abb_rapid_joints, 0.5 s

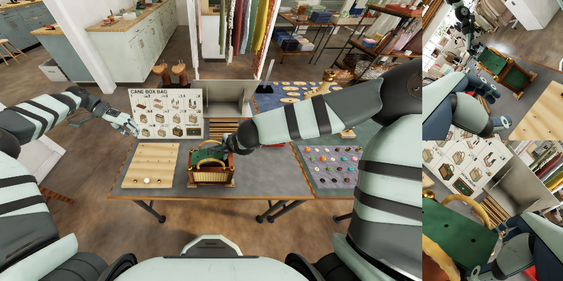R joints 135 15 50 124 48 15 15, 470 -53 209, 1 13 -99, 100 -1 1, 46, tips 13 0 105, 12 78 106, 5 38 53, -9 36 47. L joints 123 43 21 60 -12 -87 -104, 523 331 250, -4 -18 -98, 14 97 -18, 30, tips 12 -18 104, 20 -60 105, 6 -61 105, -9 -34 56. Torso joints 746. Base. Head 0 50. Camera 132 2 682, 64 0 -77, 0 -100 0
T_ROB_R: MoveAbsJ [135.1,14.7,50.4,123.7,48.0,14.7,15.3], vmax, fine, tool0;
T_ROB_R: g_MoveTo 45.5;
T_ROB_R: Set_thumb [12.7,-0.3,105.0];
T_ROB_R: Set_index [12.3,77.8,105.7];
T_ROB_R: Set_middle [5.2,37.9,52.8];
T_ROB_R: Set_ring [-8.7,36.2,46.7];
T_ROB_L: MoveAbsJ [122.9,43.4,21.4,59.8,-11.9,-86.6,-103.6], vmax, fine, tool0;
T_ROB_L: g_MoveTo 30.3;
T_ROB_L: Set_thumb [12.4,-17.8,104.2];
T_ROB_L: Set_index [19.9,-60.4,105.0];
T_ROB_L: Set_middle [5.6,-61.1,104.9];
T_ROB_L: Set_ring [-8.5,-33.6,55.6];
Set_torso [746.2];
Set_base [0.0,0.0,0.0];
Set_head [-0.1,50.4];

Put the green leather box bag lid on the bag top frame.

T_ROB_R: MoveAbsJ [133.9,14.7,49.5,123.9,47.4,16.3,15.1], vmax, fine, tool0;
T_ROB_R: g_MoveTo 30.3;
T_ROB_R: Set_thumb [14.7,29.8,103.0];
T_ROB_R: Set_index [14.5,47.8,102.8];
T_ROB_R: Set_middle [5.2,38.0,52.7];
T_ROB_L: g_MoveTo 30.1;
T_ROB_L: Set_thumb [12.3,-17.7,104.2];
T_ROB_L: Set_index [19.9,-60.5,105.0];
T_ROB_L: Set_middle [5.6,-61.2,104.9];
T_ROB_L: Set_ring [-8.5,-33.6,55.7];
Set_head [0.1,50.4];
